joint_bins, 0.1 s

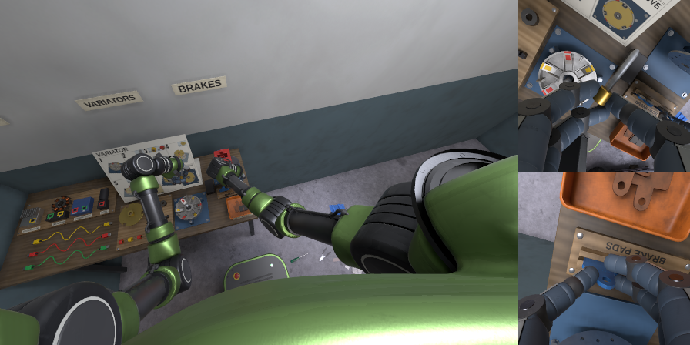R joints -31 24 58 -38 -91 -80, 545 -19 67, -5 0 -100, -38 93 2, 8, tips 0 -13 145, 12 9 144, -12 15 147. L joints 7 7 110 38 -91 119, 553 207 241, 14 0 -99, 47 -88 7, 0, tips 0 9 145, 12 -12 148, -12 -1 144. Torso joints 813. Base. Camera 99 -16 952, 48 -13 -87, -26 -97 0

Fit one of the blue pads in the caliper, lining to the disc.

128 128 128 128 128 128 0 128 128 128 128 128 128 128 128 128 128 128 128 128 128 128 0 128 128 128 128 128 128 128 128 128 128 128 128 128
